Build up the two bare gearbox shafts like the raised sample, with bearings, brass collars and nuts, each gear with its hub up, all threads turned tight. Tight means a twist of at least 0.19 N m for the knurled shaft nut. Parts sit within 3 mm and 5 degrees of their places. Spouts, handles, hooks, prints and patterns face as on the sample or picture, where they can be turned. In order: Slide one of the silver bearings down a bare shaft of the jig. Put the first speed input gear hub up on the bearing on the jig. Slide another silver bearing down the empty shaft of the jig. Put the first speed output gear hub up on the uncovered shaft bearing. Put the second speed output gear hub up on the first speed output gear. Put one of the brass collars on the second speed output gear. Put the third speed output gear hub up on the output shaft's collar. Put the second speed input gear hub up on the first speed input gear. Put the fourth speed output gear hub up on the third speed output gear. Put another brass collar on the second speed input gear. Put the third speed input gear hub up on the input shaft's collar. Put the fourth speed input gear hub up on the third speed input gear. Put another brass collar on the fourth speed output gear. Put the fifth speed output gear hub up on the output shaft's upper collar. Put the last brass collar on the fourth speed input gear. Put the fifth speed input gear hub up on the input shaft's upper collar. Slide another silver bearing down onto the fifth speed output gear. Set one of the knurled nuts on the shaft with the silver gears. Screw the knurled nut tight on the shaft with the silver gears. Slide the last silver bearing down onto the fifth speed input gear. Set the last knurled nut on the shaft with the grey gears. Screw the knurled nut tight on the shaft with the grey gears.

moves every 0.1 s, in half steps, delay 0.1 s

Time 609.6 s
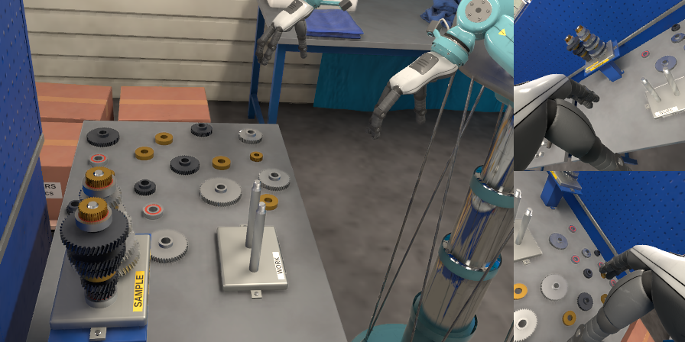C535 R533634562500600500412500452096t515488623i521606624m504606625e585531610 L577620463500600500588500548096t515512623i521394624m504394625e651593427

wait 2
Re507508506
Re520518512
Re526526511
Re530528512
Re530530511
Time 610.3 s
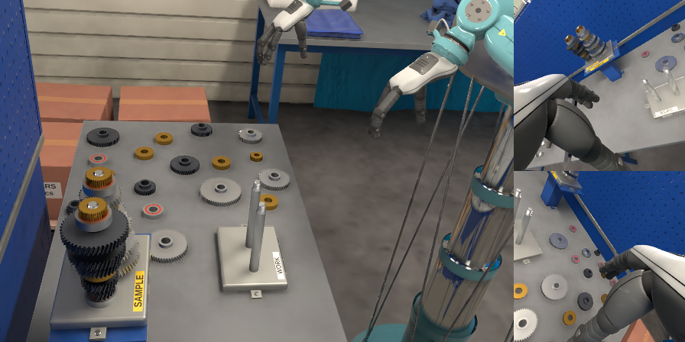C535 R533634562500600500412500452096t515488623i521606624m504606625e589535612 L577620463500600500588500548096t515512623i521394624m504394625e651593427

Re533534509
Re537540508
Re542546506
Re545552502
Re549560497
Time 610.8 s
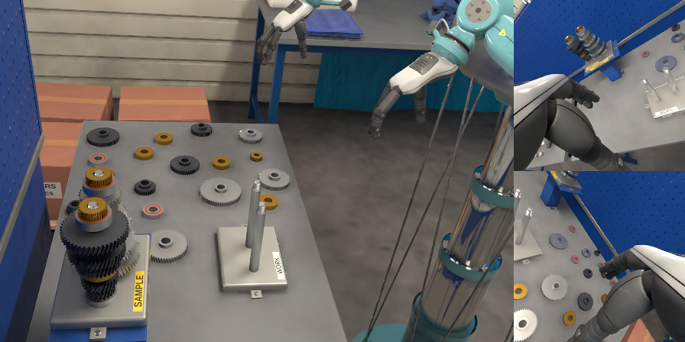C535 R532634562500600500412500452096t515488623i521606624m504606625e600546614 L577620463500600500588500548096t515512623i521394624m504394625e651592427

Re552564492
Re552570484
Re553578473
Re549578466
hold
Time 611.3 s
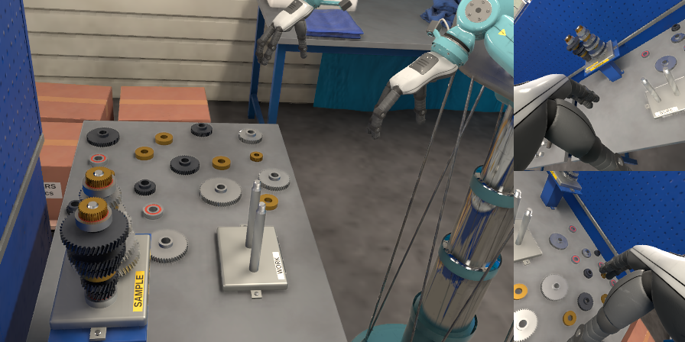C535 R533634562500600500412500452096t515488623i521606624m504606625e613565608 L577620463500600500588500548096t515512623i521394624m504394625e651593427

Re511518489
hold
hold
hold
R500502500 L500502500
R500510500e498508501 L500510500e500512500
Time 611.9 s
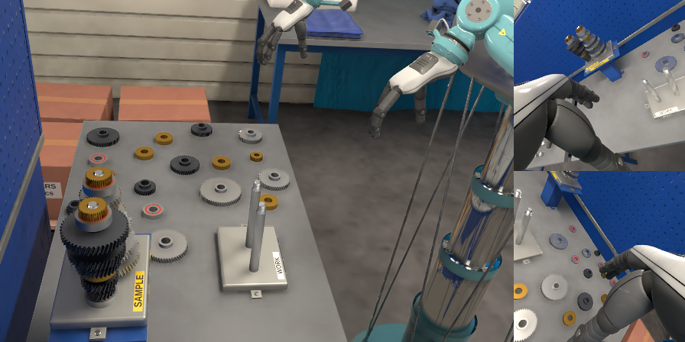C535 R533634562500600500412500452096t515488623i521606624m504606625e615567607 L577620463500600500588500548096t515512623i521394624m504394625e651592427

R500522500e498520501 L500522500e500524500
R500534500e498532501 L500534500e500536500
R498544499e498540499 L500544500e500542500
R500554500e499546498 L500554500e502546499
R500552500e498544499 L500552500e502544499
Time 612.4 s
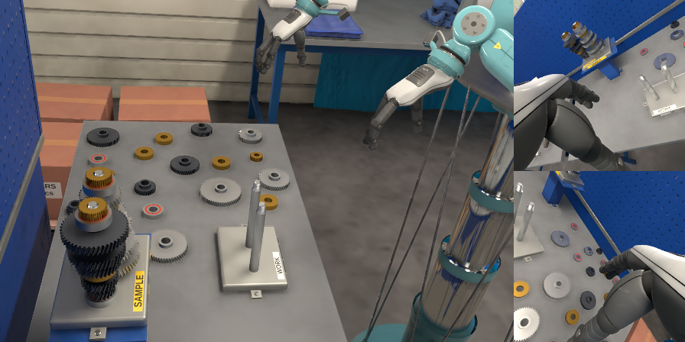C535 R533644562500600500412500452096t515488623i521606624m504606625e614576607 L577631463500600500588500548096t515512623i521394624m504394625e651602427

R500546500e500542500 L500546500e502542501
R500540500e500540500 L500542500e500542500
R500542500e500540500 L500542500e500542500
R500540500e499538502 L500538500e498542499
R500540500e499540502 L500538500e498542499
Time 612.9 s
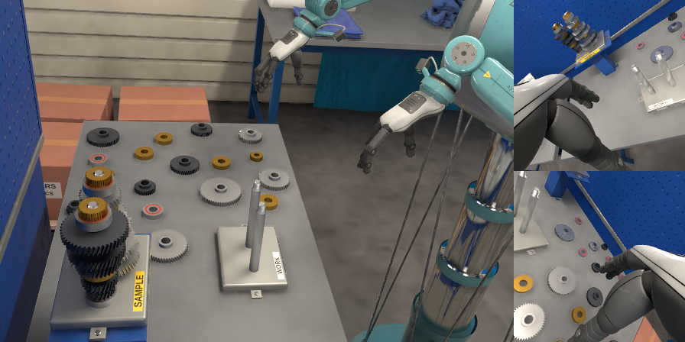C535 R533656562500600500412500452096t515488623i521606624m504606625e614587607 L577642463500600500588500548096t515512623i521394624m504394625e652613427

R500540500e499540502 L500540500e498542499
R500540500e500540500 L500542500e500542500
R500540500e500540500 L500540500e500542500
R500542500e500540500 L500542500e500542500
R500542500e498540499 L500542500e500542500
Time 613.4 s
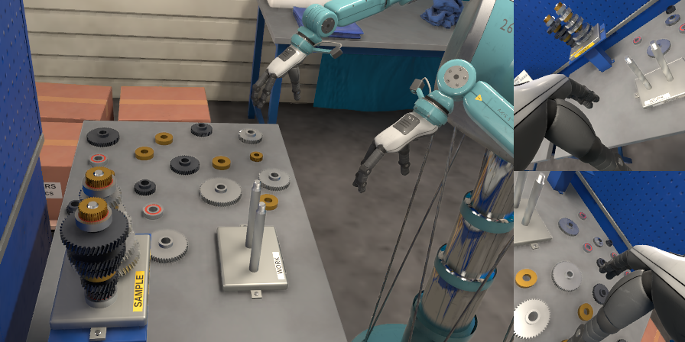C535 R533666562500600500412500452096t515488623i521606624m504606625e614598607 L577652463500600500588500548096t515512623i521394624m504394625e652624427

R500540500e498538501 L500542500e500542500
R500540500e499538502 L500540500e498542499
R500534500e499536502 L500532500e496542499
R500522500e501528504 L500522500e494534498
R500510500 Le496518499
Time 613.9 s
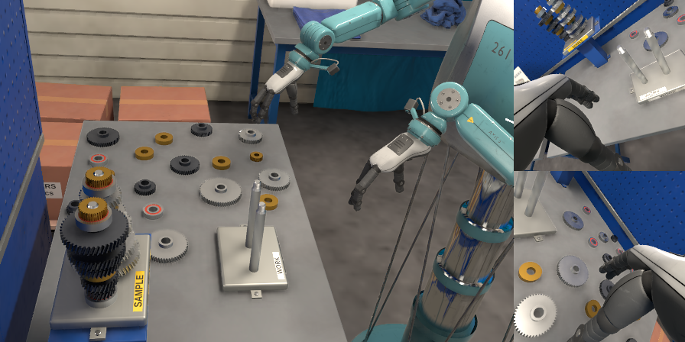C535 R533676562500600500412500452096t515488623i521606624m504606625e614607608 L577662463500600500588500548096t515512623i521394624m504394625e651635427

R500502500
hold
hold
hold
R499492489497498497500t500505501i500495501m500495500 L497496487501502504500t500496501i500505501m500505500
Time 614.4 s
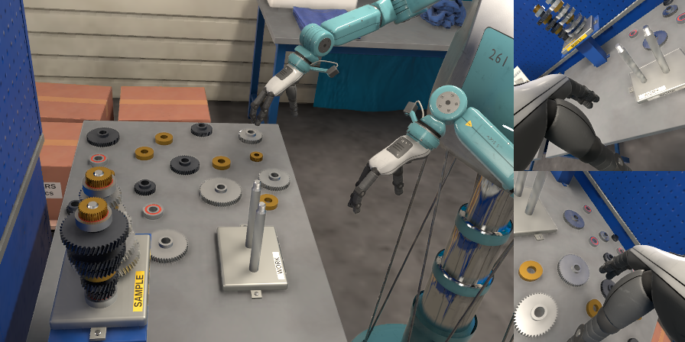C535 R533676562500600500412500452096t515488623i521606624m504606625e614608608 L577663463500600500588500548096t515512623i521394624m504394625e651635427

R496478478493496496500t500510501i500490501m500489500 L494488471502504509500t500490501i500510501m500511500
R492460462491496493500t500508501i500488501m500488500 L489478451503504511500t500490501i500512501m500512500
R487448449490496493500t500506500i500495500m500495500 L487470436503504513500t500488500i500512500m500512500
R485434436488494492500t500505500i500496500m500495500 L483464420504506516500t500488500i500511500m500512500
R485428429488494492500t500510501i500495500m500497500 L479460411504508516500t500496500i500501500m500501500
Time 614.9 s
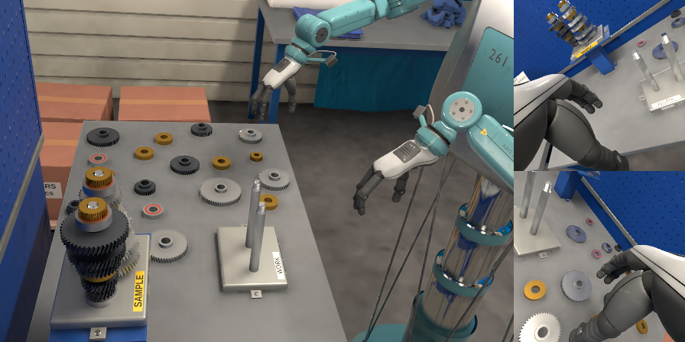C535 R530663549507599490414501448078t515500624i521593626m504594625e606605608 L573655447488599503590510544067t515495624i521413626m504412625e655634415

R484424425488494492500t500502500i500499500m500498500 L478458407504506514500t500483500i500510500m500506500
R484424425488494492500t500510500i500495500m500497500 L478458407503504513500t500496500i500503500m500504500e520472429
R484424425488494490500t500498500i500501500m500499500 L478458407503502511500t500488499i500508499m500506499
R484424425488494490500t500497500 L476458406504502509500t500504500i500499500m500502500
R484424425488496492500i500503500m500501500 L476458406502500507500t500504500
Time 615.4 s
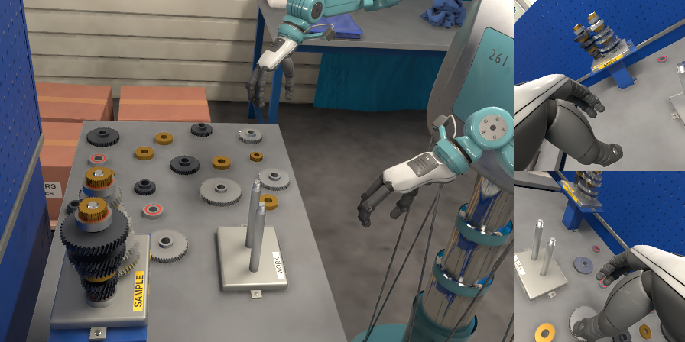C535 R526642528515597481417501444073t515503625i521591626m504591625e590601604 L566644422478597507590517541054t515486624i521418625m504417625e660627397

R484424425488496492500 L476458406501496504500
R484422425488494492500 L476456408502494501500
R484424425488494492500 L476456408501492496500
R483426427487494494500 L475456410500490494500
R482428431487494494500 L475458410500486492500
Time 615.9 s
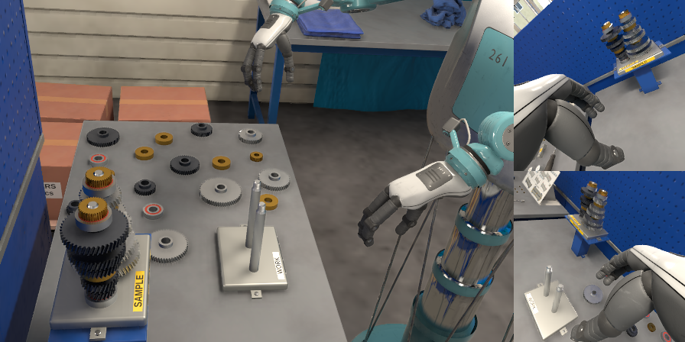C535 R522622508523593471421501439075t515502625i521592626m504592625e575601592 L560632397480598506587515547059t515490624i521417626m504416625e657618388

R485440442490496493500 L474456408499484489500
R490456456491496493500 L473456409497484489500
R496476476 L473456409497482487500
L473458409498480485500
R500498500 L474456414498482485500
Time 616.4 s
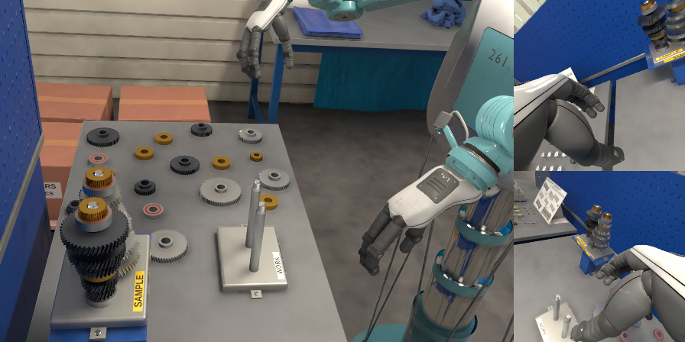C535 R520614500527591468422501437075t515502625i521592626m504592625e567602583 L554622375490599503580506559059t515490624i521417626m504416625e645605384

L475458418496482486500
L478466430495484488500
L484476448496486491500
L491488473498492493500
L498496491
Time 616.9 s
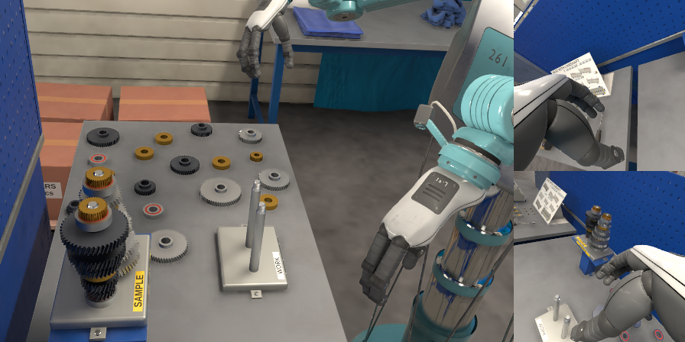C535 R520614500526591468422500437075t515502625i521592626m504592625e567602583 L549614359501600501572499569059t515490624i521417626m504416625e634592384

hold
hold
hold
B502499493
B506498482
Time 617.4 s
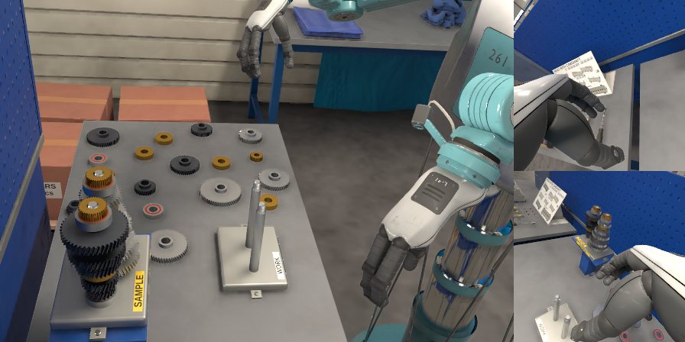C535 R520614502526591467421500439075t515502625i521592626m504592625e568602583 L547614360500600500573500568059t515490624i521417626m504416625e633592384

R498502501 B511496469
B514494457
R496502501498500499500 B517493447
B520492439
B523491432
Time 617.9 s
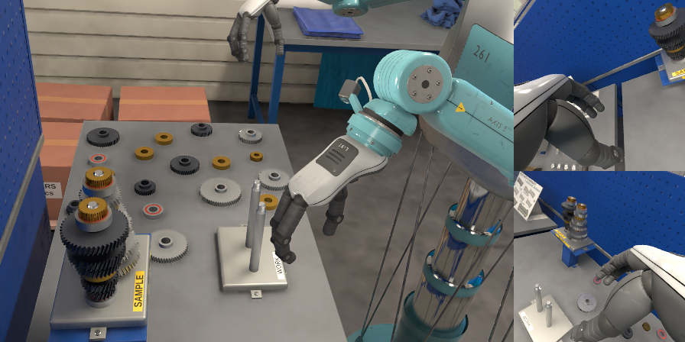C535 R515614524520591463412500453075t515502625i521592626m504592625e576602597 L518614380500600500584500555059t515490624i521417626m504416625e606592390

B524490427
B524489426
B524489426
B523490428
B521491433
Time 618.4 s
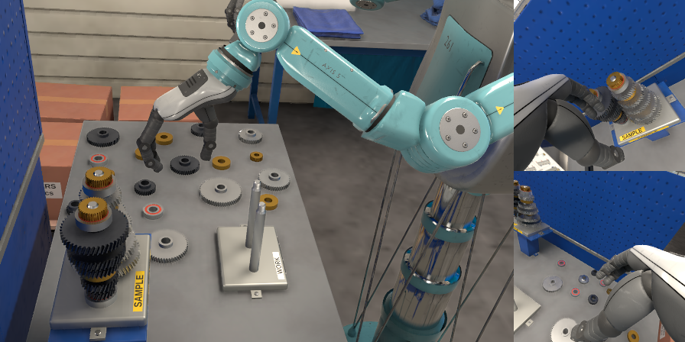C535 R514614563509590458402500479075t515502625i521592626m504592625e593602616 L476614424501600500596499529059t515490624i521417626m504416625e564592408

B519492440
B517493449
B514495459
B510496471
B505498484
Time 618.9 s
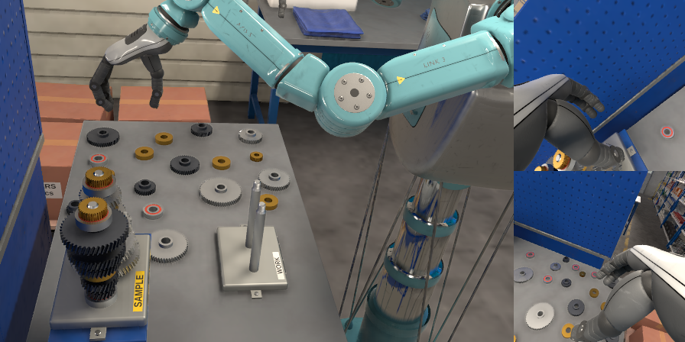C535 R519614588501590457400500498075t515502625i521592626m504592625e607602625 L456614458501600499599499511059t515490624i521417626m504416625e540592426

hold
hold
hold
hold
hold
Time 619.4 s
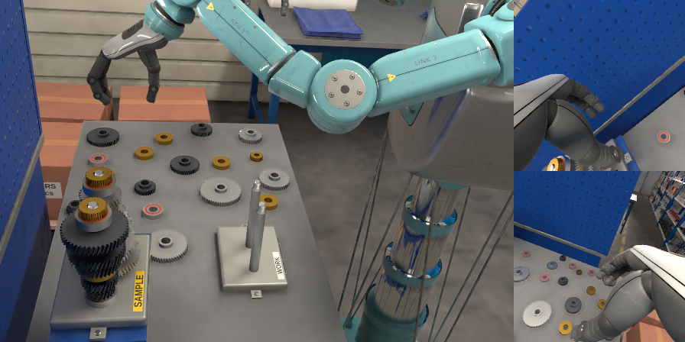C535 R520614588501591458400500498075t515502625i521592626m504592625e607602625 L457614458500600500599500511059t515490624i521417626m504416625e539592427

hold
hold
hold
R500504500 L500504500
R500510500e500508500 L500510500e499514504
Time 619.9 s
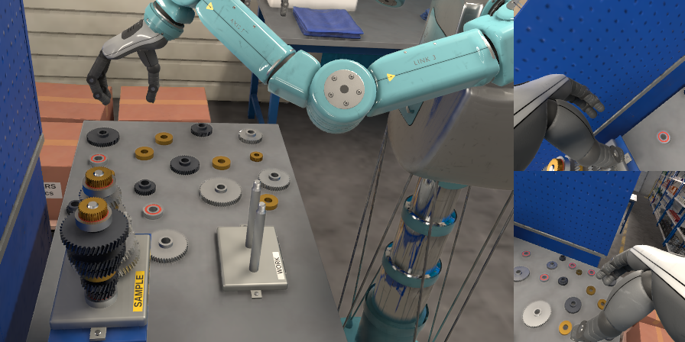C535 R520614588501591458400500498075t515502625i521592626m504592625e608602625 L457614458500600500599500511059t515490624i521417626m504416625e539592427

R500518500e499518502 L500518500e498526506
R500528500e499526502 L500528500e498534506
R500534500e499532502 L500534500e499540504
R500542500e501538502 L500542500e499546504
R500548500e501542502 L500550500e499552504
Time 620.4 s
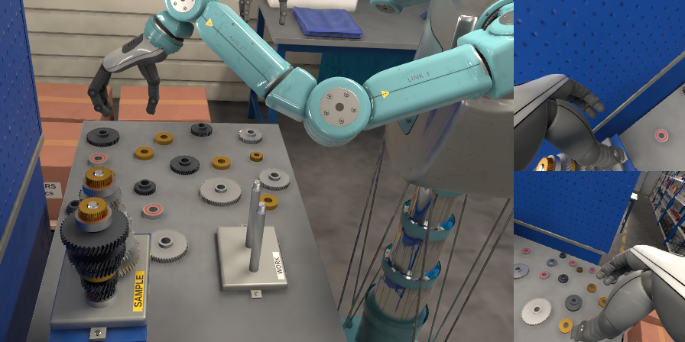C535 R520624588501591458400500498075t515502625i521592626m504592625e608609625 L457624458500600500599500511059t515490624i521417626m504416625e539602428

R499550502e501542502 L498548499e499552504
R499546502e501542502 L499546502e497550503
R500542500e499540504 L499542502e497548503
R500542500e499540504 L500544500e498550501
R500544500e499542504 L500546500e498550501
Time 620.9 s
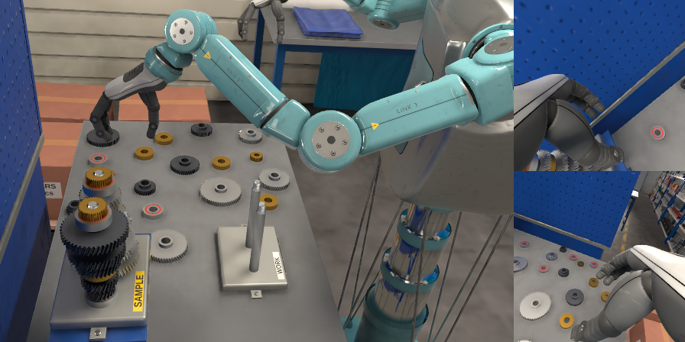C535 R520635589501591458400500498075t515502625i521592626m504592625e608621626 L456635459500600500599500511059t515490624i521417626m504416625e539615428

R500540500e497542503 L500542500e496548501
R500540500e497540503 L500540500e496548501
R498544499e499540504 L500542500e496548501
R500544500e499540504 L500544500e496548501
R500540500e497540503 L500540500e494546500
